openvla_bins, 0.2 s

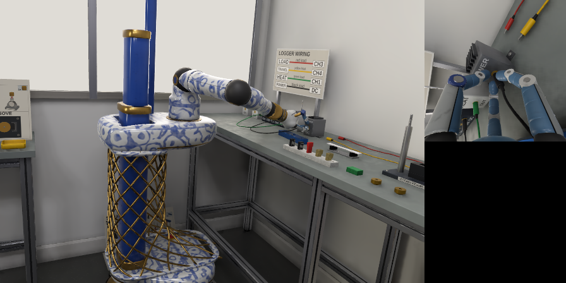R 448 -73 1695, 81 29 51, -38 92 7, 12, tips 0 -19 146, 12 3 144, -11 3 144. Base. Camera 1190, 7 -97 -23

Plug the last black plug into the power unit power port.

128 128 128 128 128 128 0 128 128 128 128 128 128 128 128 128 128 128 128
